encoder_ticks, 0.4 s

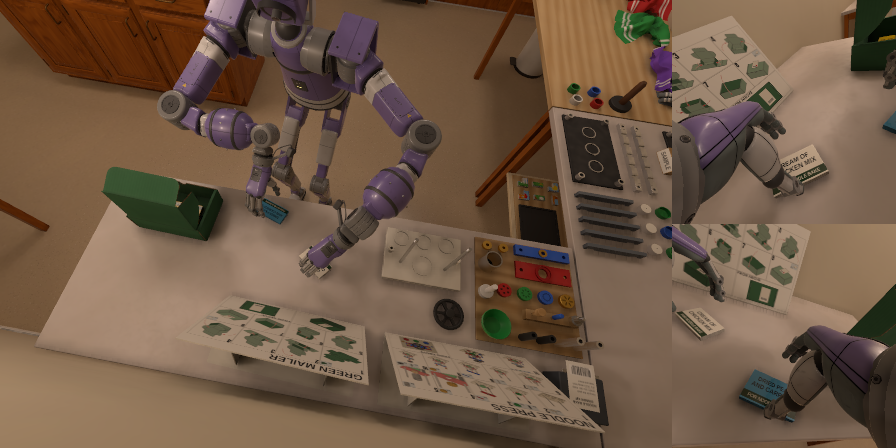R joints 95 18 -87 116 27 -93 106, 468 70 888, 8 22 -97, 99 -15 4, 78, tips 15 0 125, 21 93 126, 4 94 126, -13 94 122. L joints 100 62 -82 83 103 -44 -12, 582 278 886, -7 -22 -97, -89 46 -4, 78, tips 15 0 124, 21 -93 126, 4 -93 126, -13 -94 121. Torso joints 406. Base. Camera 875 404 1826, -41 -10 -91, -35 93 5
3135,2252,1059,3367,2358,985,3249,78,15,0,125,21,93,126,4,94,126,-13,94,122,3186,2756,1114,2995,3224,1550,1906,78,15,0,124,21,-93,126,4,-93,126,-13,-94,121,406,0,0,2048

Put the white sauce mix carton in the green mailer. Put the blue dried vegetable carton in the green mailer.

3090,2248,1008,3319,2294,1035,3276,78,15,0,125,21,93,126,4,94,126,-12,95,122,3123,2731,1111,2956,3232,1608,1865,79,15,0,124,21,-93,126,4,-93,126,-13,-93,121,405,0,0,2048
